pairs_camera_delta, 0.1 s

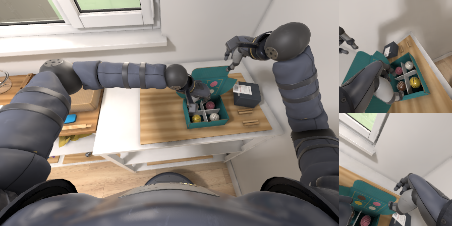R 220 -190 499, -6 31 95, -2 -95 31, 20, tips 15 22 125, 15 71 125, 6 43 74, -10 40 66, -21 39 60. L 120 -41 575, -1 42 91, -95 29 -15, 31, tips 15 -15 124, 15 -79 125, 6 -43 74, -10 -40 66, -21 -40 59. Base. Camera 638, 0 -51 -86

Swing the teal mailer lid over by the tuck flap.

R: position x=-18 y=-3 z=+12 rotation rx=-1.0 ry=-7.5 rz=-1.0 grip=-1 thumb thumb_x=+0 thumb_y=+0 thumb_z=+0 index index_x=+0 index_y=+0 index_z=+0 middle middle_x=+0 middle_y=+1 middle_z=+0 ring ring_x=+0 ring_y=+0 ring_z=-1 little little_x=+0 little_y=+0 little_z=+0 | L: position x=-11 y=-13 z=-12 rotation rx=+2.7 ry=+5.6 rz=+7.4 grip=-1 thumb thumb_x=+0 thumb_y=+0 thumb_z=+0 index index_x=+0 index_y=+0 index_z=+0 middle middle_x=+0 middle_y=+0 middle_z=+0 ring ring_x=+0 ring_y=+0 ring_z=+0 little little_x=+0 little_y=+0 little_z=+0 | base forward=+0 left=+0 turn_left=+0.0
